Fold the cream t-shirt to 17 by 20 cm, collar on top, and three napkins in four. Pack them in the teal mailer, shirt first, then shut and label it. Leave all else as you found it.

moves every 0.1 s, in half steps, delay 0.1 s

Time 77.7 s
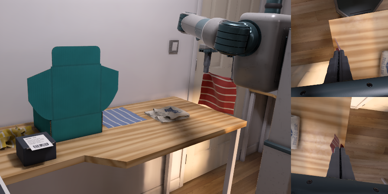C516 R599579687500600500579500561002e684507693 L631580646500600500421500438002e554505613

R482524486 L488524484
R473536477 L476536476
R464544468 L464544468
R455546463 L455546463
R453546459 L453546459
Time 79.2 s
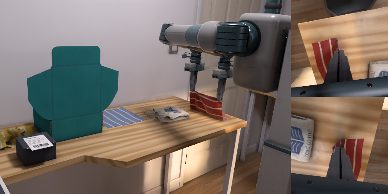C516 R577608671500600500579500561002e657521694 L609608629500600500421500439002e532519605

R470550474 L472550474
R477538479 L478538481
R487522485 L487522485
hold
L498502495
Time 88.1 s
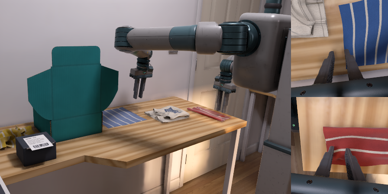C516 R618628640500600501442499582030e678532693 L492615643490599512422500438027e482525555

R510510487498486499500 L459514528503500503500
hold
hold
hold
hold
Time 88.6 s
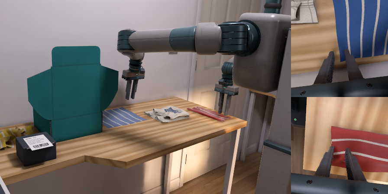C516 R620631638500600500434500575030e677533693 L483618649489599513422499438027e484528559

hold
hold
hold
L503498499
hold
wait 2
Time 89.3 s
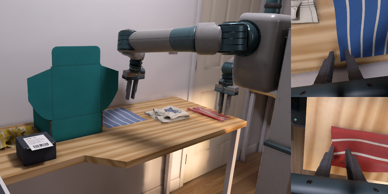C516 R620631638500600500434500575030e677533693 L483618649489598513422499438027e484528559

R498510495
R496522494
R496530494
R500530496502500501500
R502524496
R501518498
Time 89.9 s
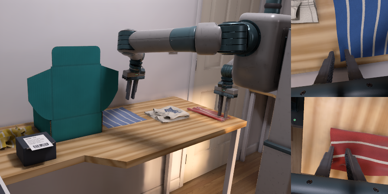C516 R620635637500600500434500575030e676536692 L483619649489598513422499438027e484528559

R501510498
hold
hold
hold
R500502500500500500495
R497502501500502500490
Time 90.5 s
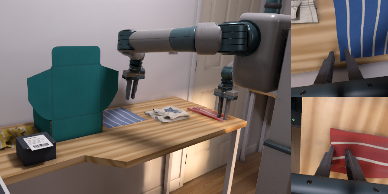C516 R620637637500600501434499575030e675538692 L483618649489598513422499438027e484528559

R497502503
R496502505500500500497
R496502505
R496502505502500501496
R496502505
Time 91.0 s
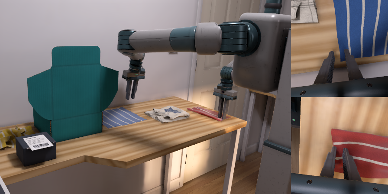C516 R619637638500600500434500575018e675537692 L483618649489598513422499438027e484528559

R496502505502500501496
R496502505
R496502505500500500495
R496502505500500500495
R496502505
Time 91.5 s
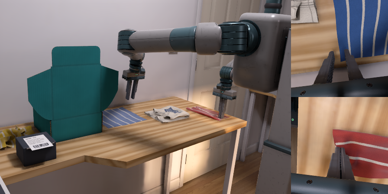C516 R618637639500600500434500575000e675537692 L483618649489598513422499438027e484528559

R496502505
hold
hold
hold
hold
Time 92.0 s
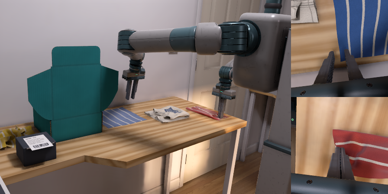C516 R618637640500600500434500575000e675537692 L483618649489598513422499438027e484528559

R500492500
R500482500502500501518e497486503
R497476501e496480505
R497474503500500500517
R494480504
R493486506
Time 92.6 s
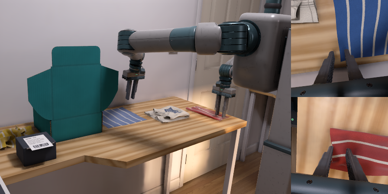C516 R617634640500600501434500575034e675534693 L483618649489598513422499438027e484528559

hold
R497498503
hold
hold
R501498498
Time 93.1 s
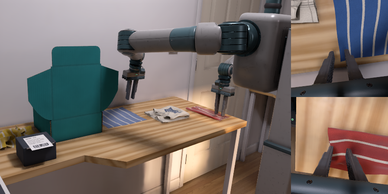C516 R616633641500600500434500575034e675533693 L483618649489598513422499438027e484528559

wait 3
R503500497
hold
hold
R501498498
hold
hold
R499510497
R499522497
R502528496
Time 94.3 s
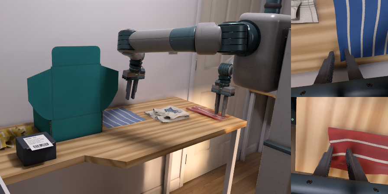C516 R616633641500600500434500575034e675533693 L483618649489598513422499438027e484528559

R501524498
R501516498
hold
hold
hold
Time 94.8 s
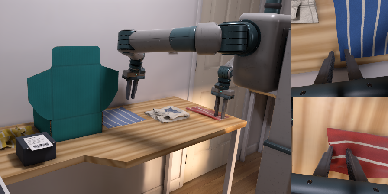C516 R616637641500600500434500575034e674536692 L483618649489598513422499438027e484528559

R500504500500502500496
R500504500499502502490
R497504501501500503496
R497504501502500501490
R497504501502500501497
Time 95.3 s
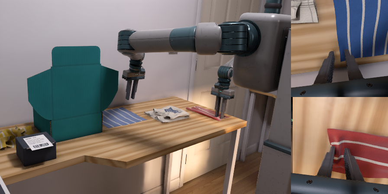C516 R616637641500600500435500576025e675536692 L483618649489598513422499438027e484528559

R499504502500500500495
R499504502500500500500
R499504502500500500493
hold
R498504504502500501497
